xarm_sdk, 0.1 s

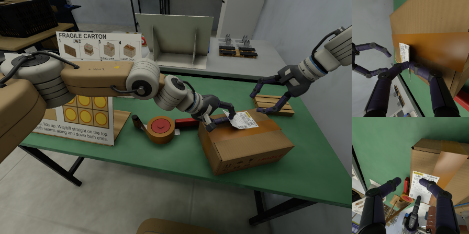R 535 -205 161, 18 43 -88, -88 -34 -34, 40, tips 0 -29 146, 0 28 147. L 469 -109 131, 29 -76 -57, -21 53 -82, 0, tips 0 3 144, 0 -7 145. Base. Camera 116 11 484, 68 11 -72, 16 -99 0
right.set_servo_cartesian([534.6, -205.1, 161.1, -158.7, 18.7, -61.9])
right.set_gripper_position(269)
right.move_thumb(0.0, -28.6, 146.3)
right.move_index(0.0, 27.9, 146.9)
left.set_servo_cartesian([468.5, -109.3, 130.7, -125.0, 0.0, -158.9])
left.set_gripper_position(0)
left.move_thumb(0.0, 3.3, 144.2)
left.move_index(0.0, -7.4, 144.8)
base.move(0.0, 0.0, 0.0)

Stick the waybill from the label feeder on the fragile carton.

right.set_servo_cartesian([532.5, -199.6, 158.9, -158.7, 18.7, -61.9])
right.set_gripper_position(270)
right.move_thumb(0.0, -29.0, 146.1)
right.move_index(0.0, 28.0, 147.1)
left.move_thumb(0.0, -15.4, 133.1)
left.move_index(0.0, 21.6, 125.9)
base.move(-0.1, -0.1, 0.0)
